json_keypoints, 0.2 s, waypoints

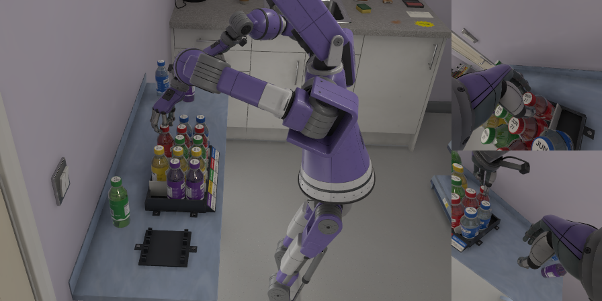R 418 -241 243, 0 0 -100, 94 34 0, 39, tips 15 20 124, 24 74 125, 7 74 125, -10 40 66. L 511 38 176, 0 1 -100, -47 -88 -1, 39, tips 15 -19 124, 24 -74 125, 7 -74 125, -10 -40 65. Base. Camera 0 1376 1082, 18 -80 -58, -97 -23 3
{"right": {"points": [418.7, -241.0, 363.1, 390.7, -250.6, 243.1, 446.3, -230.4, 243.1], "thumb": [15.4, 19.9, 124.1], "index": [23.7, 73.9, 125.3], "middle": [6.5, 74.0, 125.1], "ring": [-9.9, 39.9, 65.8]}, "left": {"points": [510.5, 37.7, 295.6, 497.1, 12.1, 175.4, 524.8, 64.7, 175.8], "thumb": [14.6, -19.3, 124.4], "index": [24.1, -73.7, 125.2], "middle": [6.6, -73.8, 125.2], "ring": [-9.8, -40.1, 65.5]}, "base": [0.0, 0.0, 0.000]}

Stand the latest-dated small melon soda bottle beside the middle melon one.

{"right": {"points": [418.6, -241.0, 363.2, 390.7, -250.5, 243.2, 446.1, -230.5, 243.2], "thumb": [15.5, 19.8, 124.1], "index": [24.1, 74.0, 125.3], "middle": [6.5, 73.4, 125.0], "ring": [-9.9, 40.0, 65.5]}, "left": {"points": [511.7, 44.6, 313.6, 498.6, 18.7, 193.3, 525.6, 72.1, 193.8], "thumb": [14.8, -19.0, 124.4], "index": [24.1, -73.1, 125.1], "middle": [6.6, -73.9, 125.2], "ring": [-9.9, -40.2, 65.9]}, "base": [-0.1, 0.0, 0.000]}
